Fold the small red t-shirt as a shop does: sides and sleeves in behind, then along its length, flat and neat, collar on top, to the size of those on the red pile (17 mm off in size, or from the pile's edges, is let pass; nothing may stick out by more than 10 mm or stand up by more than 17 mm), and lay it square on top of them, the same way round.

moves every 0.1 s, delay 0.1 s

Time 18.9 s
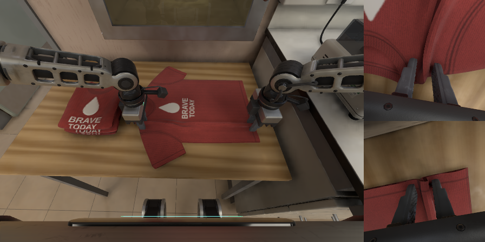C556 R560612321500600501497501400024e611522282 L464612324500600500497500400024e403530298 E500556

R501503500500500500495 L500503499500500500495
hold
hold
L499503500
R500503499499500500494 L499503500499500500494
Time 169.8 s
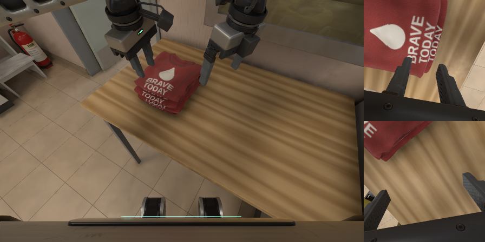C556 R524565333488599507580506559110e594508295 L474567341507599512450514414038e406521300 E500556

L501505500503499498497
L501509499504500498500
L501510499505500498500
L501511499505500497500
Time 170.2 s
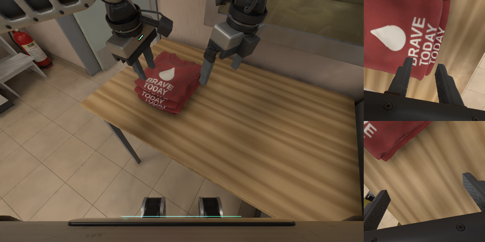C556 R524565333488599507580506559110e594508295 L474570340510598518451520415035e404523299 E500556

L501511498505500497500
L501512498506500497500
L502512499506500497497
L501512499506500496500
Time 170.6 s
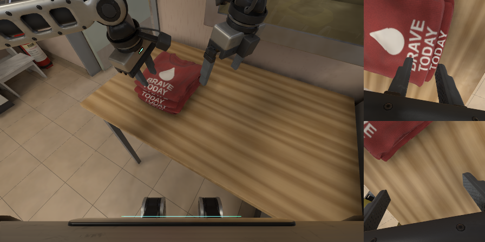C556 R524565333488599507580506559110e594508295 L475575340514595526453530417032e401526297 E500556

L502512498506500496500
L501511498505500497500
L501510499504500498500
L501508499504500498500
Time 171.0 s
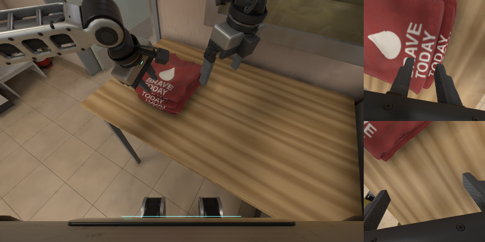C556 R524565333488599507580506559110e594508295 L475580339519592534454538420032e398530295 E500556

L501507498503500498500
L501505499502500498500
L501505501
L501505502
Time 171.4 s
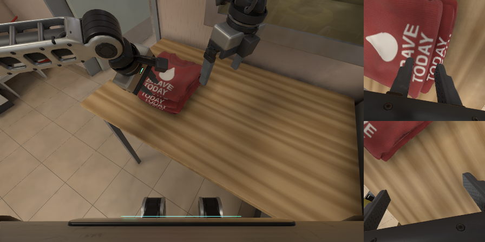C556 R524565333488599507580506559110e594508295 L476583339521591537455542421032e397532294 E500556

L501506502
L501506501
L501507501
L501507501
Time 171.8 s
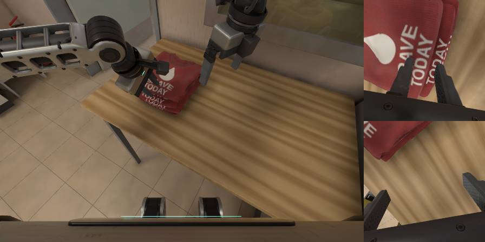C556 R524565333488599507580506559110e594508295 L476585339521591537455542421032e397533294 E500556

L501506501
L501505501
L501504501
hold
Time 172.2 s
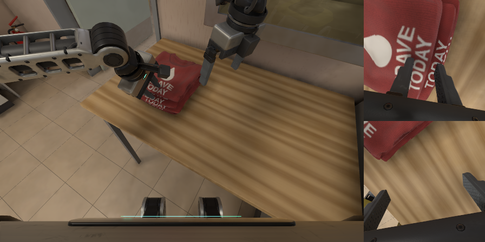C556 R524565333488599507580506559110e594508295 L477588340521591536455542421032e398534294 E500556

hold
hold
L500500501500500500495
L501501502500500500491
L501501502
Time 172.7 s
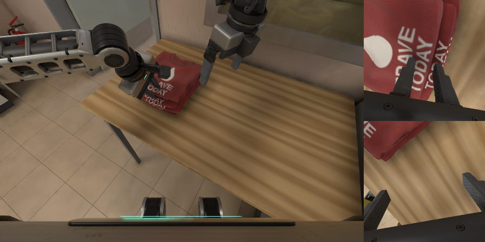C556 R524565333488599507580506559110e594508295 L477588340521591537455542421023e398535294 E500556

L501501502500500500496
Le502496502
L501501501500500500494
L501501502
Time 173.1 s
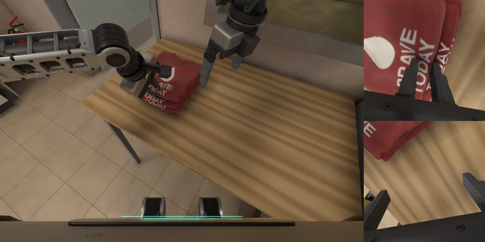C556 R524565333488599507580506559110e594507295 L477588341521591537455542421013e398534295 E500556

L501502502500500500497
hold
L501501501500500500497
L501501502
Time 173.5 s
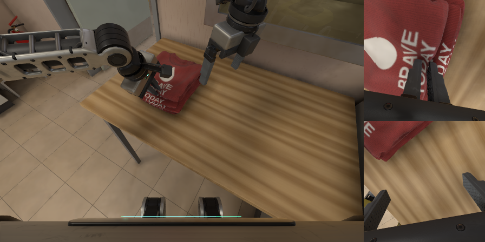C556 R524565333488599507580506559110e594507295 L478588342521591537455542421006e399534295 E500556

hold
hold
L500501501
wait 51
L500500500501500500500
L500499500
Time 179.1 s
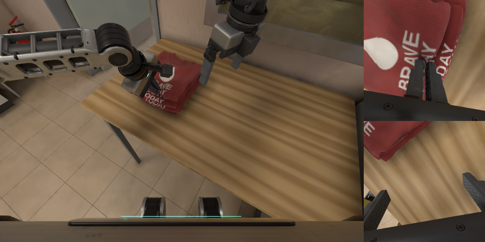C556 R524565333488599507580506559110e594507295 L478588342521591537455542421006e399534295 E500556

L500499500502500499500
L500498500502500499500
L500498500502500499500
L500497500503500498500
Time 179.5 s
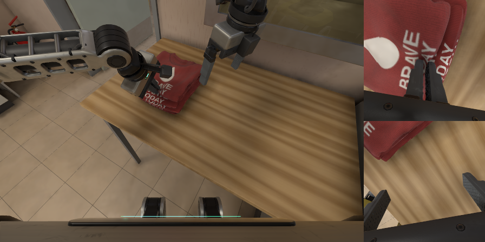C556 R524565333488599507580506559110e594508295 L478588342522589539456545422006e398534295 E500556

L500498500503500498500
L500498500503500498500
L500499499504500498500
L500499499504500498495
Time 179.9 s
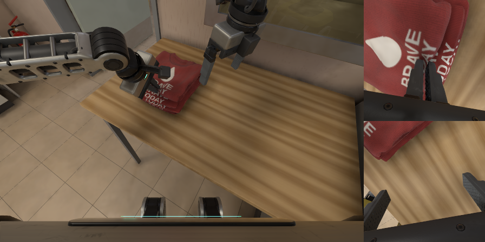C556 R524565333488599507580506559110e594507295 L478587342525587543457550425005e396535293 E500556

L499499499504500498500
L499499499504500498500
L499500498504500498500
L499500498504500497500
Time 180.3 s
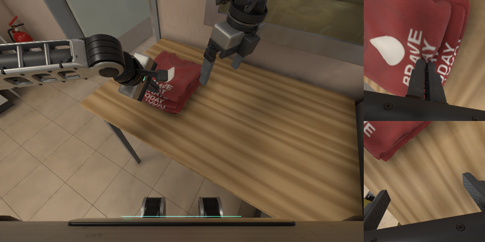C556 R524565333488599507580506559110e594507295 L477586341527583549459556428004e394536291 E500556

L499500498504500497500
L499499498504500498500
L498499498504500498500
L498500497505500498500
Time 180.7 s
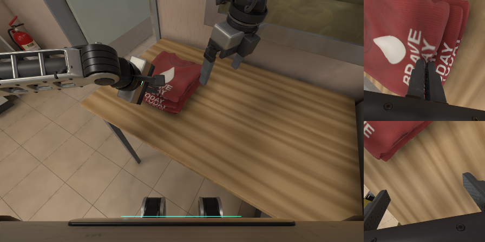C556 R524565333488599507580506559110e594508295 L477586341530579554461561431004e392537288 E500556

L499500497504500497500
L499500497504500498500
L498499498504500498500
L499500498503500498500
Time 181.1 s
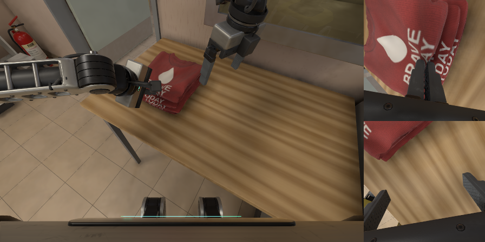C556 R524565333488599507580506559110e594508295 L476586339533574558463567436004e389539286 E500556

L499500498503500498500
L499500499503500499500
L499500499
hold
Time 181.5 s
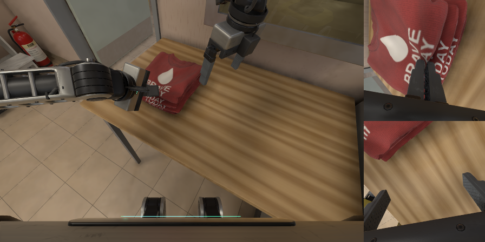C556 R524565333488599507580506559110e594508295 L476586339534571561465570438004e388540284 E500556

hold
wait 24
L499500499
hold
L499500498
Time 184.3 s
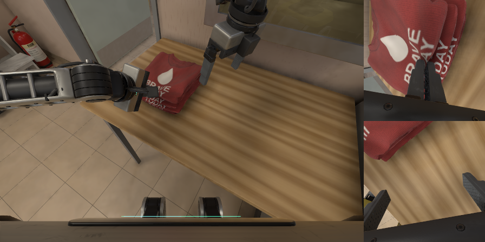C556 R524565333488599507580506559110e594507295 L476586338534571561465570438004e388540284 E500556

L499501498
L498501498
L498501498
L499500498
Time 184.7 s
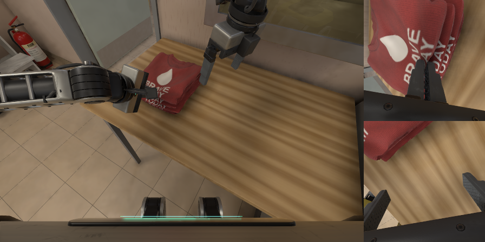C556 R524565333488599507580506559110e594508295 L475586338534571561465570438004e387540283 E500556

L499500498
L499500498
L499500497
hold
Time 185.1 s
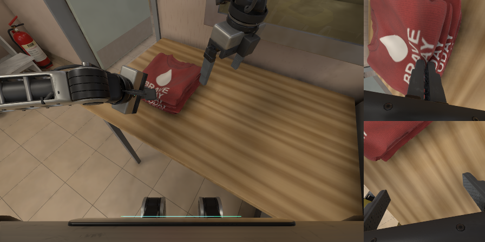C556 R524565333488599507580506559110e594508295 L474586337534571561465570438004e387540282 E500556

L499500498
hold
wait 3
L500500501
hold
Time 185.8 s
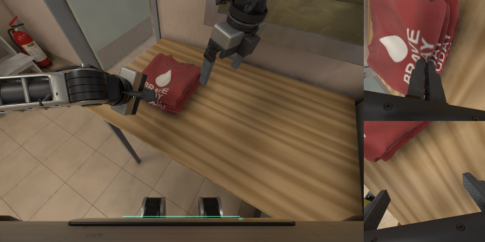C556 R524565333488599507580506559110e594508295 L474586336534571561465570438004e386540282 E500556

L501500501
L502500502
hold
L501499502
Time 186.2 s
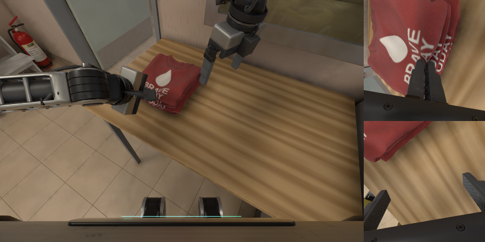C556 R524565333488599507580506559110e594507295 L475587337534571561465570438004e387540283 E500556

L501499503
L502500503
hold
L501500502
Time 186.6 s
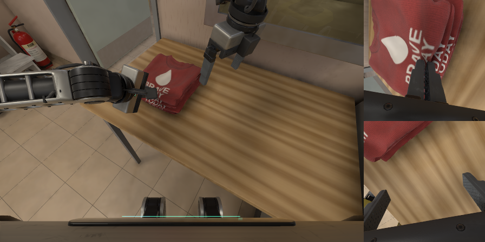C556 R524565333488599507580506559110e594507295 L475586338534571561465570438004e388540283 E500556

hold
hold
L500500501
hold
hold
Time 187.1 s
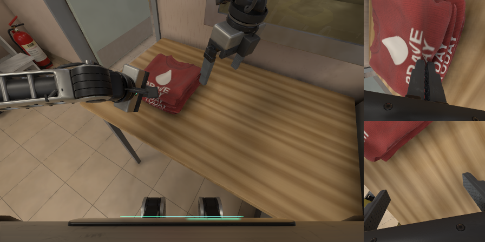C556 R524565333488599507580506559110e594507295 L475586339534571561465570438004e388540284 E500556

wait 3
L500500500500500499510
L500499500500500499507
hold
hold
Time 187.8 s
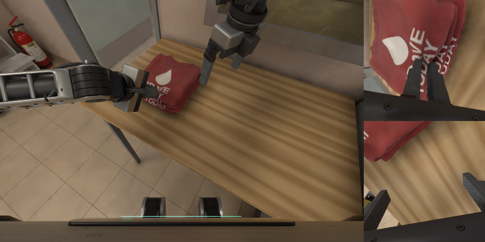C556 R524565333488599507580506559110e594508295 L475586339535571561465571438011e388540283 E500556

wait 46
L500500500500500500510
L500499500
hold
hold
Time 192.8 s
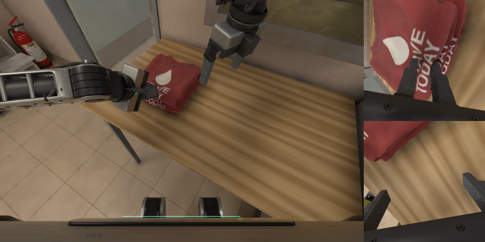C556 R524565333488599507580506559110e594507295 L475586339535571561465571438021e388540283 E500556

hold
L499500497
L497500494
L496500493500500501503
L496500493499500501500
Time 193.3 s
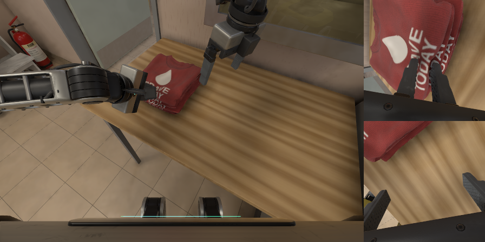C556 R524565333488599507580506559110e594508295 L474586337535571561465571438024e387540282 E500556

L496500493
L496500493499500500500
L496499492498500501500
L495498492497499501505
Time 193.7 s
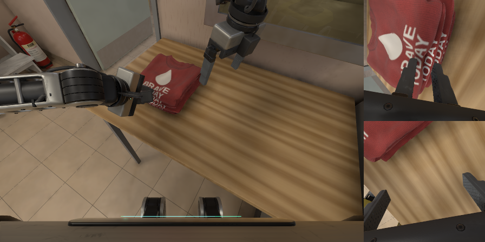C556 R524565333488599507580506559110e594508295 L473586333534573560464569437024e385539280 E500556

L495496493497499501500
L494495493496499502504
L494494494495499502500
L495493495494498501503
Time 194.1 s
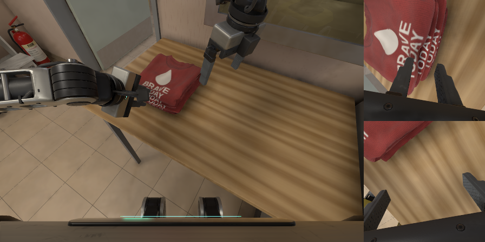C556 R524565333488599507580506559110e594508295 L470584330531577556464564432033e384536280 E500556

L495493497494498501500
L496493498495498501505
L495493499495498501500
L495491500495497500506
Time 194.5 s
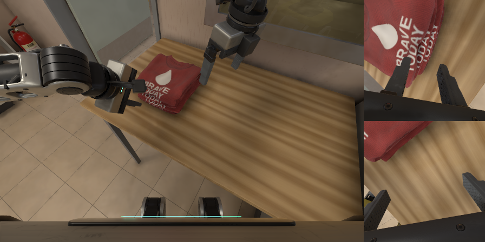C556 R524565333488599507580506559110e594508295 L468580329529582550465558426041e383534280 E500556

L493491501494497500500
L492491502494497500506
L492491502494496500500
L492489503494495500506e501489502
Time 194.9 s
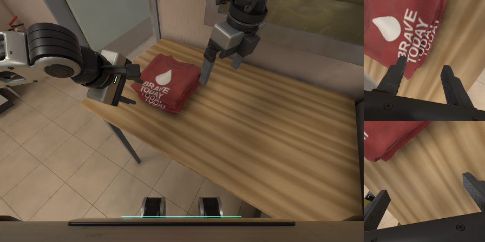C556 R524565333488599507580506559110e594508295 L465576330526586544469551420053e383531280 E500556

Re498496500 L492489503494496500500
L491489503494496500506
L490490503493495499500
R500501500 L490490504493494500506
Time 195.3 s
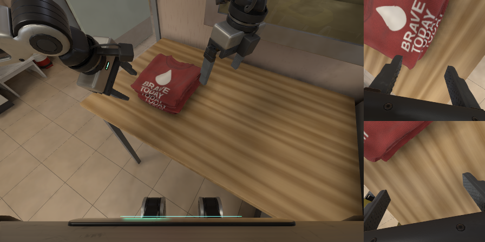C556 R524565333488599507580506559110e594506295 L461572331524590538475543413065e383526280 E500556

L491490504494495500500
L491490504494495500505
L490491505494494500500
L491492505494494500505
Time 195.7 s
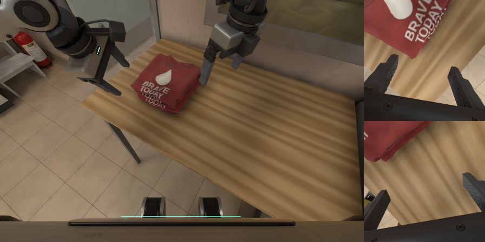C556 R524565333488599507580506559110e594507295 L457567333521593531483534408076e383524280 E500556

L492493505494495500500
L493493505494495500505
L493493505495494501500
L493493505495494501504
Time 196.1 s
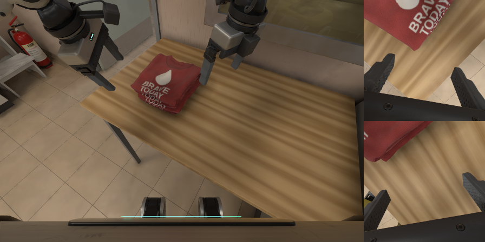C556 R524565333488599507580506559110e594507295 L453564335518595524491526404086e384523282 E500556

L493493506495495501500
L493494507495495500504
L494495507495494500500
L494495507495494501504
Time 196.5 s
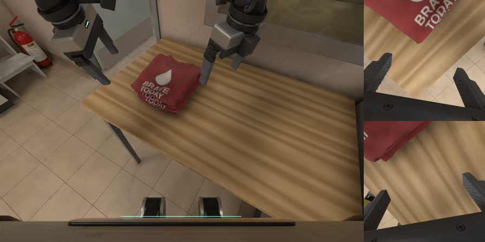C556 R524565333488599507580506559110e594507295 L450561338516597518499518402094e386521284 E500556

L494494507495495501500
L494494506495495501503
L495495507496495501500
L495496507496495501503
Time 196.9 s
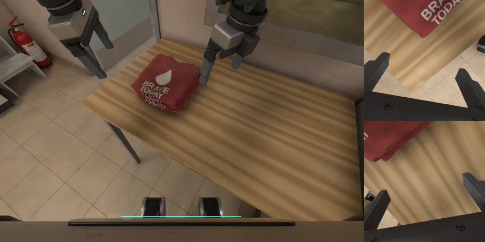C556 R524565333488599507580506559110e594507295 L448559341513598512506511401101e389520287 E500556

L495497507496495501500
L496496507496495501500
L496496507497495501500
L496497506497495501505
